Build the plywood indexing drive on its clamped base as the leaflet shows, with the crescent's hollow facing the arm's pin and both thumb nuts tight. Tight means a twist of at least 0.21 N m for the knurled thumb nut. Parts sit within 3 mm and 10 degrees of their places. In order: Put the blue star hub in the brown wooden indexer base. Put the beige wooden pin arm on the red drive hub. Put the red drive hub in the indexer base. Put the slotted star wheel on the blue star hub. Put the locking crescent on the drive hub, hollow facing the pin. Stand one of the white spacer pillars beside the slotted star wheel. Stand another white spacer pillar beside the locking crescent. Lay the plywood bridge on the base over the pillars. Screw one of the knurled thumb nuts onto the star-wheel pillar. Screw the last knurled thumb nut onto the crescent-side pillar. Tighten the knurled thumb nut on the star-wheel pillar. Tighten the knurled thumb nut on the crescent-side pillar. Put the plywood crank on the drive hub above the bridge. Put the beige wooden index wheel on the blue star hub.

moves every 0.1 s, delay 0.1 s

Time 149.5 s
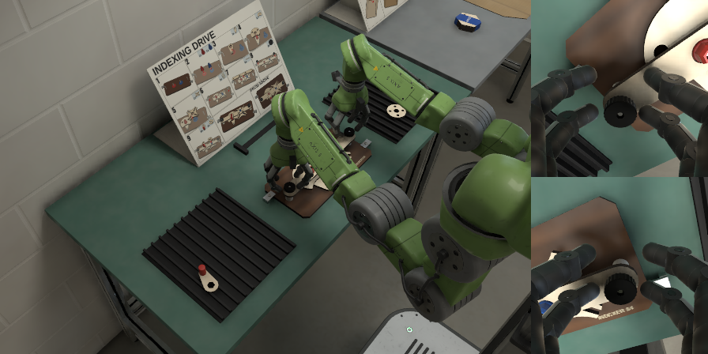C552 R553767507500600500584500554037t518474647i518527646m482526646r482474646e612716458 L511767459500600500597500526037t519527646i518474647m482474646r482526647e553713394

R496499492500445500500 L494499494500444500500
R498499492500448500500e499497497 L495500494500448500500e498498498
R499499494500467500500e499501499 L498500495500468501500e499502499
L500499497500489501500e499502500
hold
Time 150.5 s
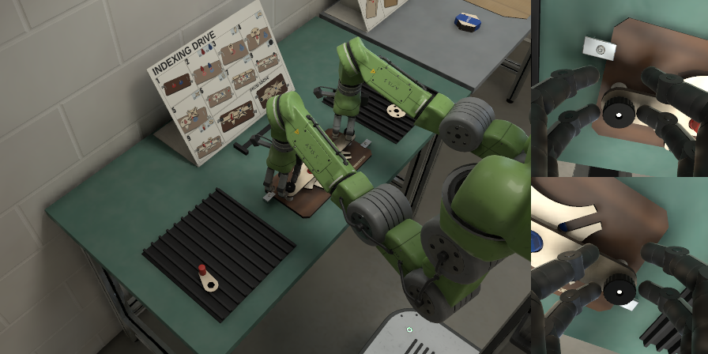C552 R551767504500600500520500598030t518477647i518524646m482524646r482476646e611715456 L508767457500600500548500588031t519524646i518477647m482476646r482523647e552713394

R501499499501504501500i500495500m500496500r500504500 L501500499500505500500t500496500i500504500m500504500r500496500
R501499500501509500500t500501500i500499500m500499500r500501500 L502499500500509500500t500498500i500501500m500502500r500499500
R502499503500527500500t500503499i500495498m500493498r500506498 L504500502500527500500t500496499i500507498m500508498r500491497
R504500505499546500500t500508497i500489496m500487495r500512496 L506500504500546500500t500491496i500515494m500516494r500482493
R506500506500554500500t500510496i500486494m500483493r500516494 L507500503500554500500t500487494i500520491m500522491r500477490
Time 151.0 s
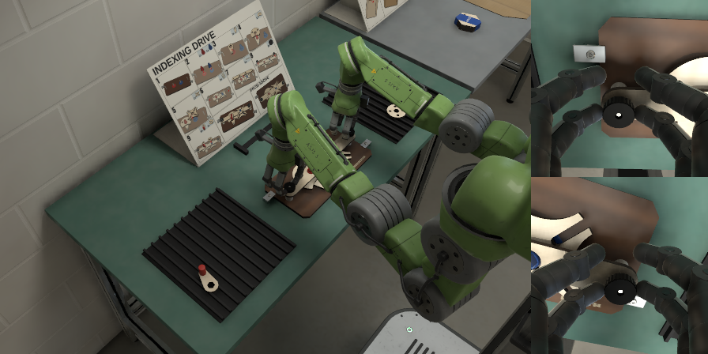C552 R551767505500600500549500587019t518482646i518518645m482521647r482479646e611716457 L509767458500600500573500568019t519518646i518483646m482479646r482520647e552713394

R507499505500555500500t500507497i500490496m500484494 L508499502500555500500t500491496i500514494m500520492r500479491
R509499503500555500500t500502499i500497499m500486495r500513496 L509499500500555500500t500498500i500504499m500517494r500481493
R509499501500555500500t500492504i500511505m500498501r500502501 L509499499500555500500t500504502i500495502m500512496r500486495
R509499499500555500500t500491504 L508499497500555500500t500510503i500487505m500502499r500496499
R509499497500555500500i500509504m500497501r500503501 L508499495500555500500t500507504i500486506m500502501r500498501
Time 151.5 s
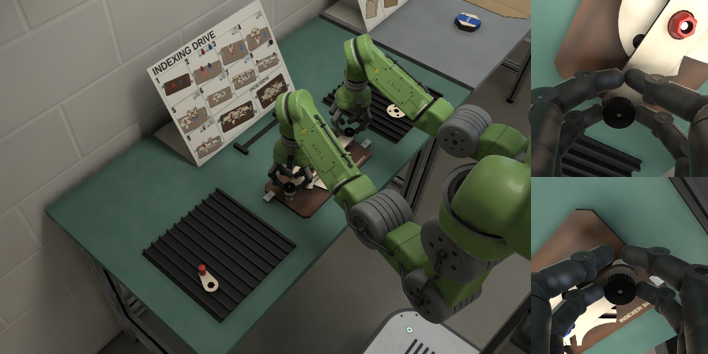C552 R555767508499600500600501501010t518486645i518512644m482521647r482479647e612722458 L513767459500600500596500471002t519512643i518494641m482480646r482520646e554718395

R508500496500555500500m500495500r500504500 L507499494500555500500m500503501
R507501495500555500500m500495499r500505499 L505499493500555500500r500496500
R506501493499555500500m500494499r500506499e503503497 L504500491499555500500m500505500
R505500492499555499500m500493498e504498495 L502501491499555500500r500495499
R503500491500555499500r500506498e503499495 L500501491499556500500m500505499r500494499e499506500
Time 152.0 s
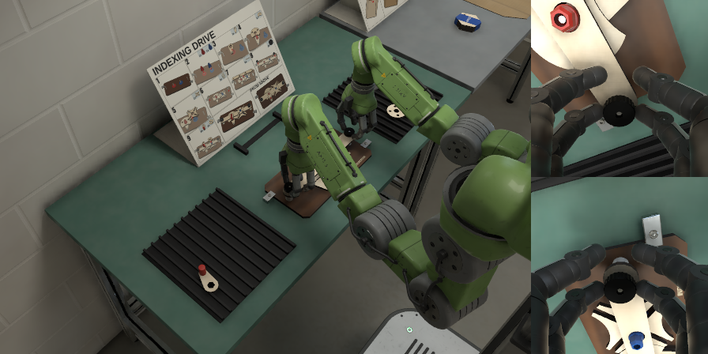C552 R559767505499600500551500414020t518482647i518518646m482521648r482479648e615727456 L516767456499600500522501403020t519518647i518482647m482479648r482521648e556723392

R501500491500555500500m500493498r500507498e502499495 L499500491500555500500m500506498r500494498e500503496
R500500491500555500500m500492498r500508498e502498496 L497500491500555499500r500493498e499501496
R498500491499555500500m500492497r500508498e500499497 L496500492499555500500r500492498e498500497
R496500492499556500500m500491497e498500498 L494500493499555500500m500507498r500492498e498499498
R495501493500556500500r500509497e497501499 L493500495500556500500e497499499
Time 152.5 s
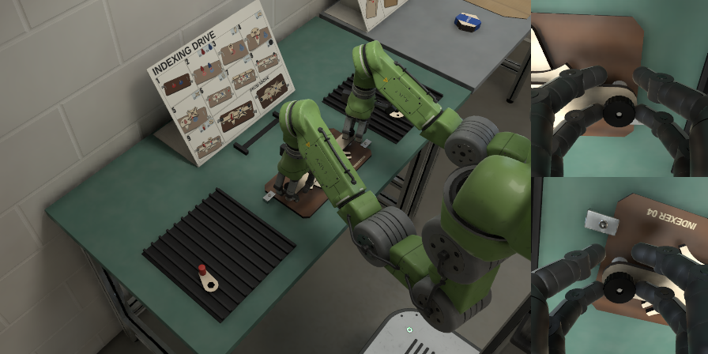C552 R559767501500600500451500413020t518482647i518518646m482521647r482479648e616726453 L515767452500600500427500432020t519518647i518482647m482480648r482521647e556725390

R494500494500555500500m500491497r500510497e496501500 L492500496500556500500r500492497e496500501
R493500495499555500500e497499501 L492500498500555500500m500508497e495502502
R492500497499555501500m500490497r500510497e497497501 L492500500500555501500m500509497r500491497e495501504
R492500499500556501500m500490496r500511496e498497501 L492500501500555501500e495502505
R492500500500556500500m500490496r500512496e497497501 L493500503500555500500m500510497r500491497e494501506
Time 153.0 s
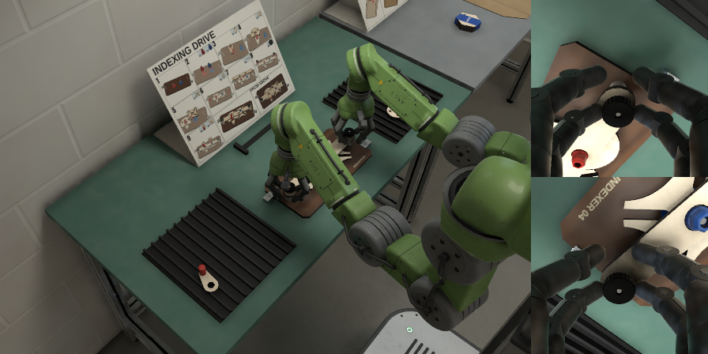C552 R555767499500600500400500499020t518482647i518518647m482520647r482479647e614726453 L510767451500600500405500530020t519518647i518482647m482479647r482520647e554726390

R493500502500556500500m500489496 L494500505500556500500
R493499504500555501500r500512496e495503504 L496500506500555501500m500511497e495501507
R494499505500555501500m500488496 L497499507501555501500m500511496r500490497
R496500506500555501500r500513496 L499499507501556500500m500512496
R497500507500551501500m500487496r500513496 L500500507500552500500
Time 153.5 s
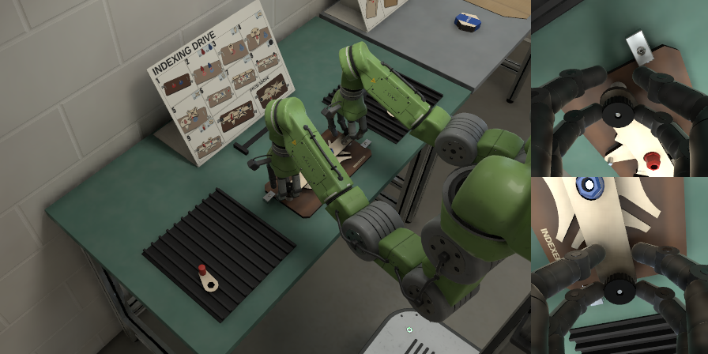C552 R552767501500600500450500587020t518482647i518518647m482520647r482479647e611726455 L508767454500600500479500598020t519518647i518482647m482479647r482520647e551726393

R499499504500532501500r500514496 L500500504500532501500m500512496r500489497
Rm500487496e496507504 Lm500513496
R501499499500501500500r500515496 L501499499
Rm500486496 Lr500488496
R500500499 Lm500514496
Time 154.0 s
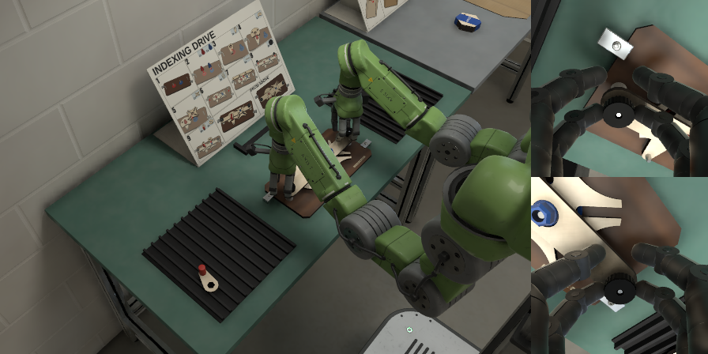C552 R551767503500600500487500599020t518482647i518518647m482521647r482480647e609729458 L507767456500600500517500598020t519518647i518482647m482480647r482520647e550728396

Rm500485495r500515495
Rt500497500i500504500m500488496r500512496 Lt500503500i500497500m500512496r500490496
R500500500500501500500t500492500i500509500m500494496r500507496 L500500500500501500500t500509500i500492500m500505497r500496497
R500500500500502500500m500495496r500505496 L500500500500502500500m500504497r500497497
R501499499500502500500m500496497r500504497 L501499499500502500500m500503497r500498498
Rm500497498r500504498 Lm500502497r500499498
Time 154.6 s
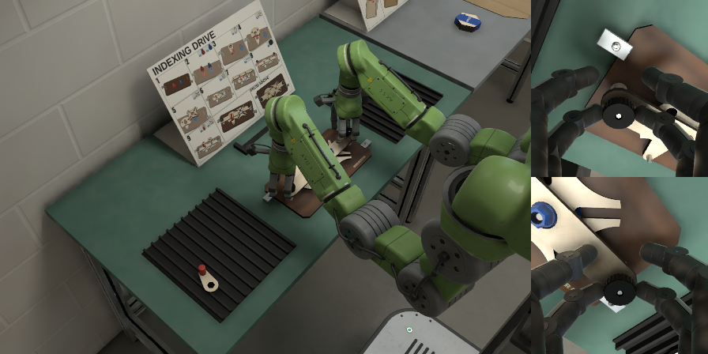C552 R551768503500600500488500599035t518474647i518525647m482521645r482479645e609729458 L507767456500600500519500598035t519526647i518475647m482479646r482521646e550728396

R500499499501497500500m500497499r500503499 L500499499501498500500i500499500m500501498r500500499
R501498498501491500500m500498499r500502499 L500498498501491500500m500501499r500501499
R502498495500472500500m500499500r500501499 L501498494500472500500m500501500r500502500
R503499493500454500500m500501500r500500499 L502499492500454500500m500499500r500503501
R506500492500446500500 L503500492500446500500m500499501r500504502
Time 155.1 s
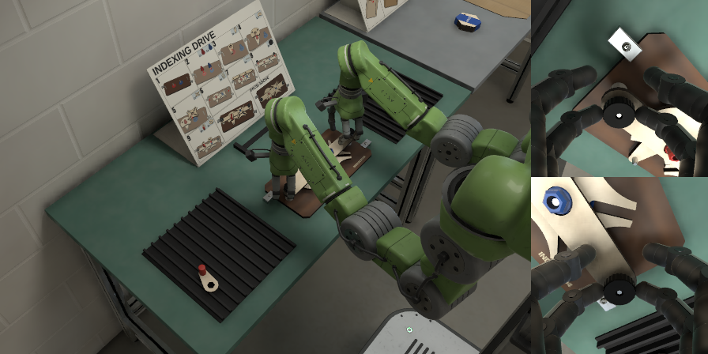C552 R551767501500600500460500592037t518474647i518527647m482521645r482478645e609729457 L507767454500600500490500599037t519527647i518474647m482478645r482523645e551728394

R507499493500444500500m500502500r500499500 L504500492500444499500m500498501
R508499495500444500500m500503501r500498501 L506499492500444499500m500497502
R509500496500445500500m500504501r500496502 L507499494500445500500m500497501
R509500498500445499500m500503501 L509500496500445500500
R509499500500444499500e502493499 L509500497500444500500e505493496
